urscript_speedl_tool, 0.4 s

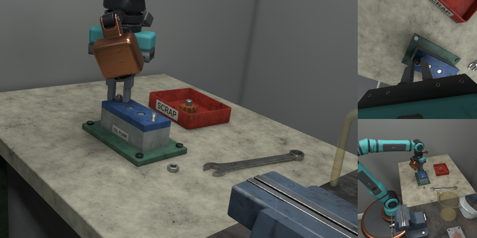R -82 264 800, 0 100 0, 99 0 -16, 18. Camera 339, 4 35 94, 99 -11 0

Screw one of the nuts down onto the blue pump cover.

speedl(in_tool([0.000, 0.002, 0.000, 0.00, 0.00, -0.01]), a=5)
rq_move(185)
